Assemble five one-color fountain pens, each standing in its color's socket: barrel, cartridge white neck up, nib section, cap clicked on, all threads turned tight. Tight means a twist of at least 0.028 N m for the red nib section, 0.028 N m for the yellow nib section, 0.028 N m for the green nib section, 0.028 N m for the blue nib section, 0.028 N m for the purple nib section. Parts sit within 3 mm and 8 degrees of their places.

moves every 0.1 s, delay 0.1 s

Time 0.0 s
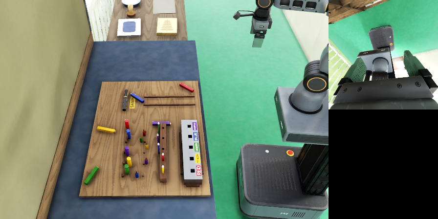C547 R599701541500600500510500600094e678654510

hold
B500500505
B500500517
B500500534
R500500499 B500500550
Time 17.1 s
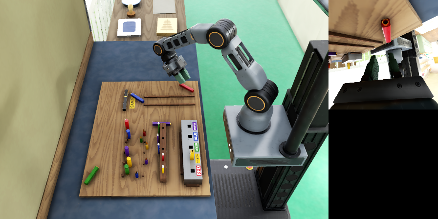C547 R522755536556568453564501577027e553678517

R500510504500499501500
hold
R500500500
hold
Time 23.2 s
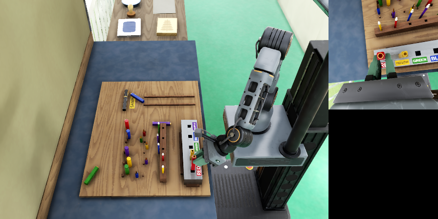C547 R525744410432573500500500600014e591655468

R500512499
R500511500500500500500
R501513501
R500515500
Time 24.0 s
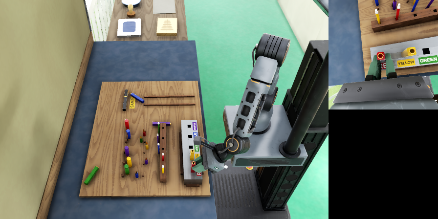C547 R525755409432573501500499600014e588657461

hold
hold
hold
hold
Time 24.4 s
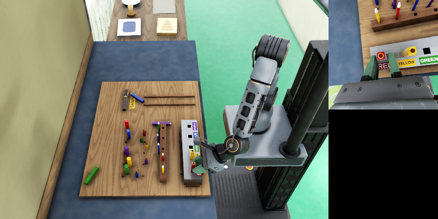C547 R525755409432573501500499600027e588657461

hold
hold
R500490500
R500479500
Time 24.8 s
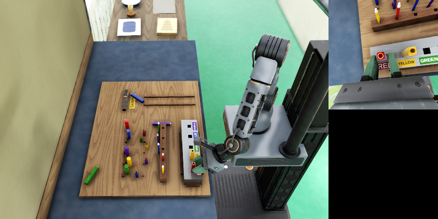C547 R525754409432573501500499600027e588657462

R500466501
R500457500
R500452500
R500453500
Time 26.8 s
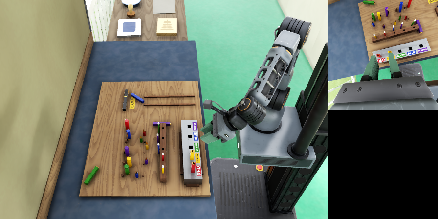C547 R531717415432573505507499600027e609653481

B518501552
B518501551
B515501542
R500500500 B509500526
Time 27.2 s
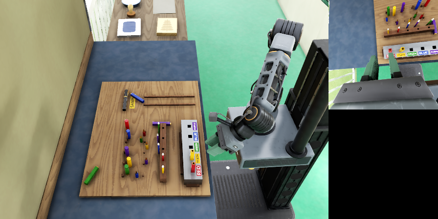C547 R535717401432573495491499600027e602653478

B504500505
R500500501 B503500484
B506500467
R498500501 B508500460
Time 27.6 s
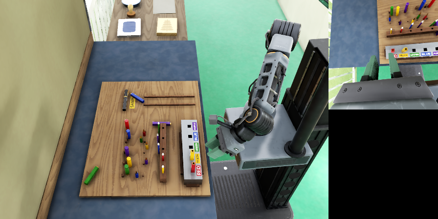C547 R531717403432573497494499600027e599653478

B506500467
B503500484
hold
R501500499
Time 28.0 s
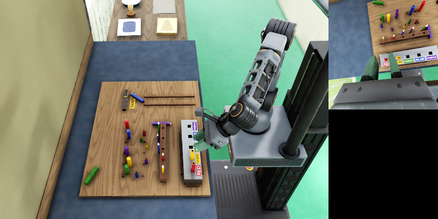C547 R524717409432573501501499600027e598653479

hold
hold
hold
hold
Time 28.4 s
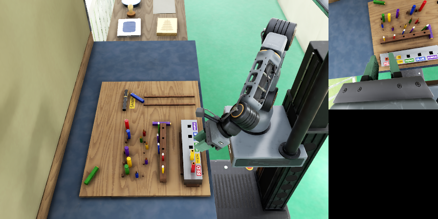C547 R524717409432573501500499600027e597653479

R487500501500502499500
R473500503500505496500
R461505504499512490500
R456510505498520484500
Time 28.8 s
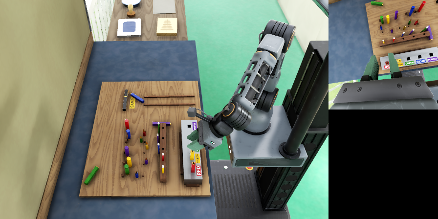C547 R514717410438578507510499600027e593654473

R456512505496525480500
R458513504493526479500
R460513504491527480500
R460513503489527481500
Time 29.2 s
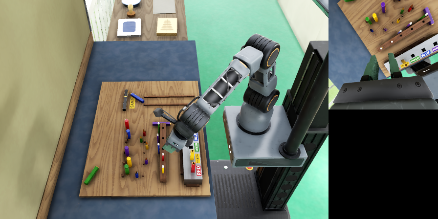C547 R496723412470594517547499588027e573661459

R460513501487527482500
R460513501485527483500
R459514500483527485500
R459514499482527487500
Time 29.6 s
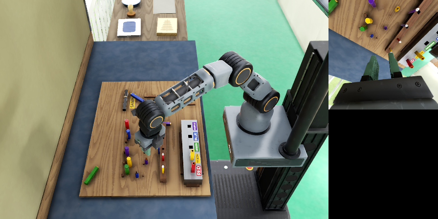C547 R478730413501600500579499562027e552675455

R458514499481527490500
R457514498480527492500
R456514498478527494500
R456515498477528496500
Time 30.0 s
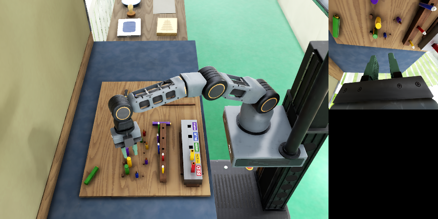C547 R460736412508595468597500525027e535693458

R456516498477528498500
R455516498477528500500
R454518498477527503500
R454520499478527505500
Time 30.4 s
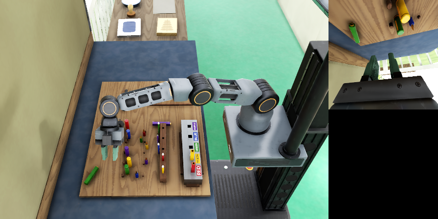C547 R441744412490578438599500484027e528704464

R457525500483523505500
R463529501488517505500
R475527500493510504500
R489520499
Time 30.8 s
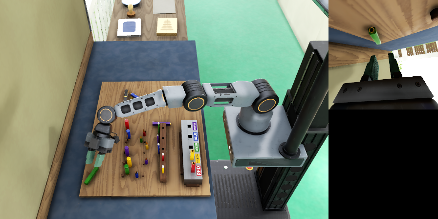C547 R425756413469564430591500459027e524717466

R497510499500501502500
R499503499
hold
hold
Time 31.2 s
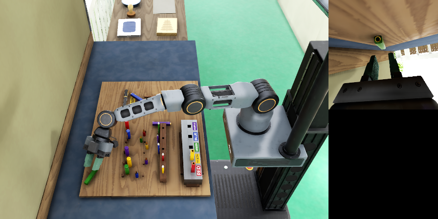C547 R425758413467563430591501458027e524719466

hold
hold
R500509500
R500518501
R499520501
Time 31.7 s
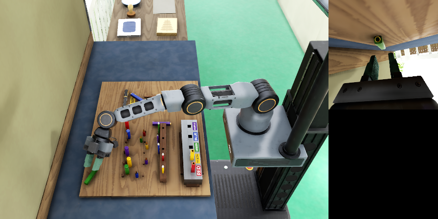C547 R425761413467563430591501458027e523720465

R499515500
R500508500
hold
hold
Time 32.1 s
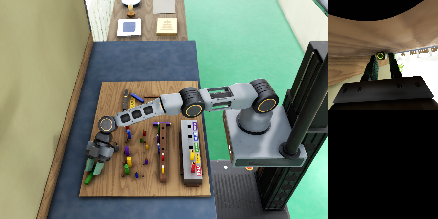C547 R424767413467563430591501458027e523722465

R500500500500500500483
hold
hold
hold
hold
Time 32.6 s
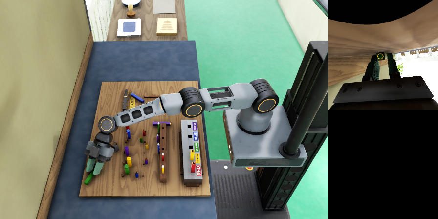C547 R424766413467563430591501458015e523722465

hold
hold
R500500500500500500495
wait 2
R500498500
R501487500500499500500
R502475500500498500500
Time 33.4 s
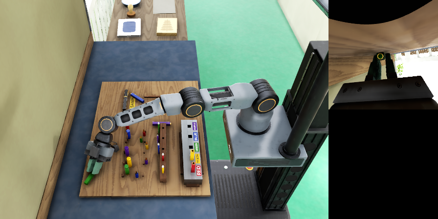C547 R425766413467563430591501458014e523721465

R505474501502495499500
R507479502503492499500e496522501
R508487503503492499500e497536500
R506494502502496499500e498523501
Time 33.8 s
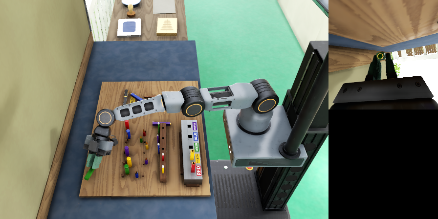C547 R427756413474566429594501466014e523728466

hold
hold
hold
hold
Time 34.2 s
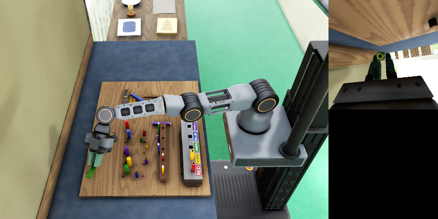C547 R428755413476567430595501468014e523730466

hold
R501499500500499500500
R503497501501498500500
R506493503503496500500e500485499
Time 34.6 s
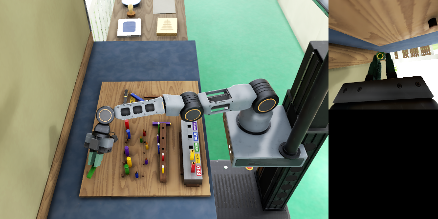C547 R428754414477567430595501470014e523730466

R510490504505493500500e501469501
R516486505506490500500e503462501
R520484506506488499500e507461502
R525484508506487499500e509459503
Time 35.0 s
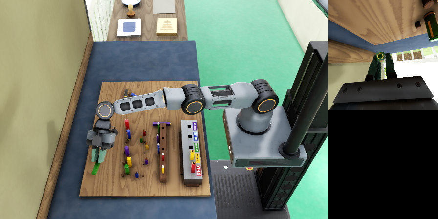C547 R434749416487573433599503483014e524715466

R528482509505487499500
R529484509505488498500
R526486508504489498500
R522490507503492499500
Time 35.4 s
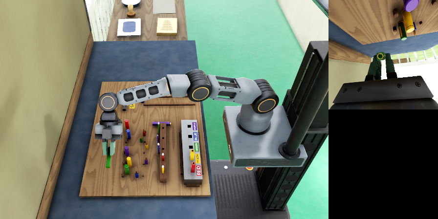C547 R446742419500577437600502502014e529699468

R514493505501495499500
R506496502
R501500500500499500500
hold
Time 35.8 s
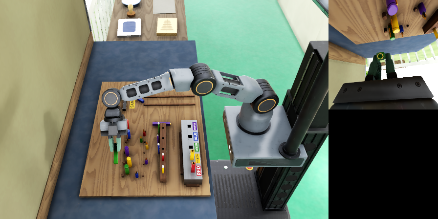C547 R450740420503578437600501506014e532695468

hold
R508493503502496500500
R517487505504491500500
R525487508508482502500
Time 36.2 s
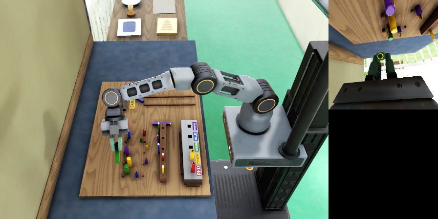C547 R454737421507580440599501513014e533692468

R528493510512474503500
R527497510513470504500
R526499510512469505500
R524499510512469507500
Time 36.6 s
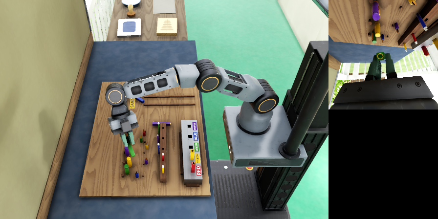C547 R465736426522590461585501552014e537688466

R523500509511468509500
R522500509510468510500
R522501510509469511500
R521501509507470512500
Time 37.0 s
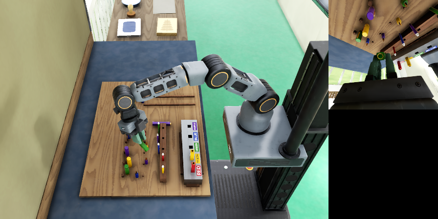C547 R475736429521597486551501586014e545678464

R521500509505470512500
R520500508504469512500
R520501507503469513500
R520501506501470514500
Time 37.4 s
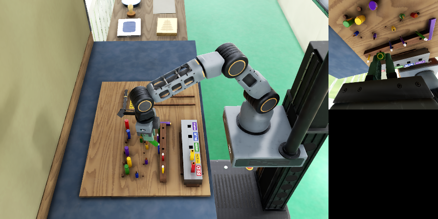C547 R484736433504600499507501600014e558667465

R520501506499470513500
R520501506498469513500
R520502505496469513500
R521502505494470512500
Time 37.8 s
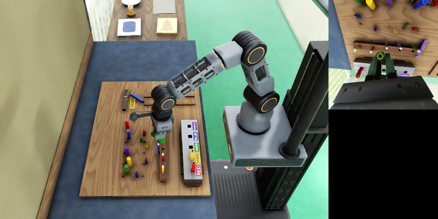C547 R493737435485599493461501592014e573658471

R521502505493470511500
R521502504492470510500
R522502503491469510500
R523502503490469509500
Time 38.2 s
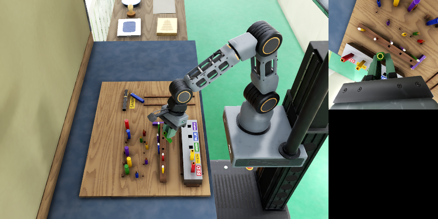C547 R502738437477593472424501565014e586654477

R523503503489469507500
R524503503488469505500
R525504503488469504500
R528506504488471503500
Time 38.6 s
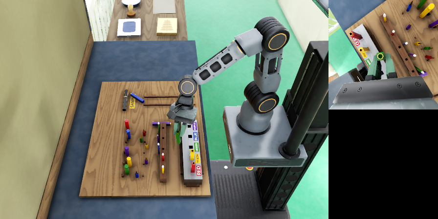C547 R513739438488584448403501524014e591654480

R530508505489476502500
R523510505493485501500
R513512504498493500500
R506508501
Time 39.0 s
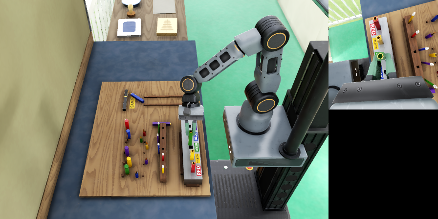C547 R523743440500578437400500500014e590654481

hold
R500500500
hold
hold
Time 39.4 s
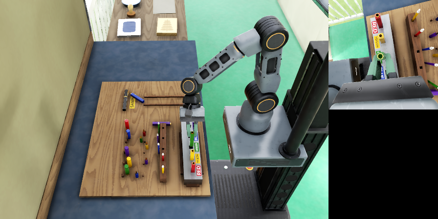C547 R523744440501578438400501500014e590654481

hold
hold
R499505500499500501500
R499510501499500502500
R499512501
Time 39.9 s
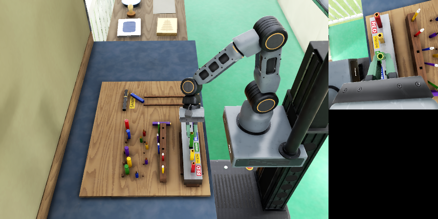C547 R523746440499578437400499500014e589654481

R500511500
R500514500
R499516500
R499514500
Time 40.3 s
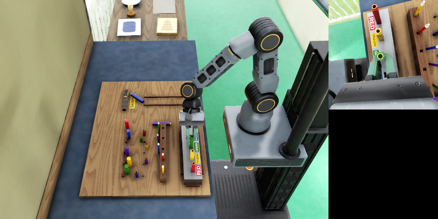C547 R523752440500578437400499500014e584655480

R500511500500500500513
R500506500
hold
hold
